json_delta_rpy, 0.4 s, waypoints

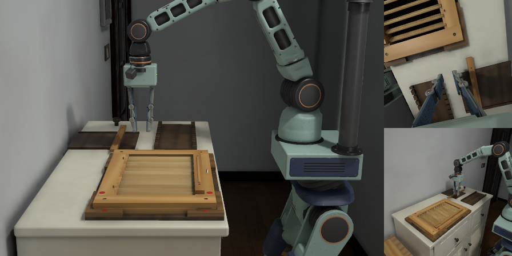R 518 35 80, -1 0 -100, 100 0 -1, 29. Base. Camera 389 1626 480, -1 -97 -25, -100 1 1

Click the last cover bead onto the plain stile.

{"arm": {"position": {"x": 83.8, "y": -137.6, "z": -18.0}, "rotation": {"roll": -0.2, "pitch": -0.3, "yaw": -0.1}}, "base": {"forward": 0.0, "left": 0.1, "turn_left": 0.0}}
